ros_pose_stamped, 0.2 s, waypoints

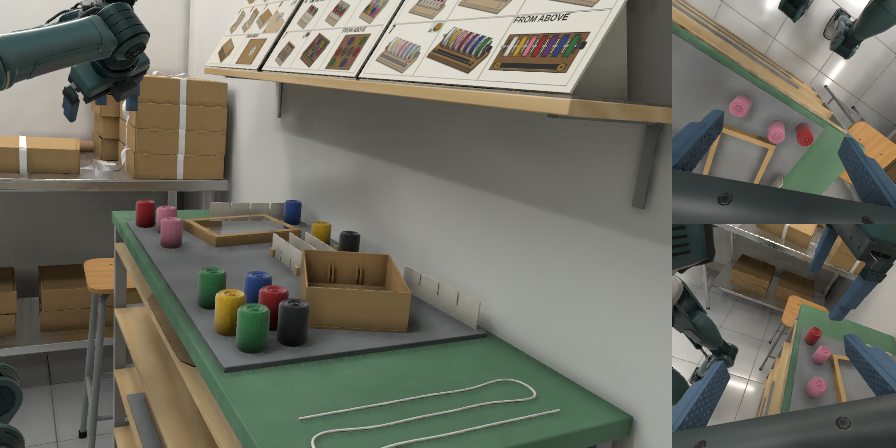R 327 -216 306, -1 87 -49, 84 27 46, 110. L 374 -43 290, -1 0 -100, -34 94 0, 110. Base. Camera 189 -1348 369, 46 86 -22, 89 -45 9
right_pose: {position: {x: 0.3271, y: -0.2164, z: 0.3057}, orientation: {x: -0.413, y: -0.759, z: -0.440, w: 0.247}}
right_gripper: {position: 0.1100}
left_pose: {position: {x: 0.3735, y: -0.0432, z: 0.2900}, orientation: {x: 0.174, y: -0.985, z: 0.000, w: 0.005}}
left_gripper: {position: 0.1100}
base: {forward: 0.0000, left: 0.0000, turn_left: 0.000}

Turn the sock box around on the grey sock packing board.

right_pose: {position: {x: 0.3246, y: -0.2467, z: 0.2723}, orientation: {x: -0.339, y: -0.861, z: -0.345, w: 0.158}}
left_pose: {position: {x: 0.3736, y: -0.0439, z: 0.2899}, orientation: {x: 0.174, y: -0.985, z: 0.000, w: 0.006}}
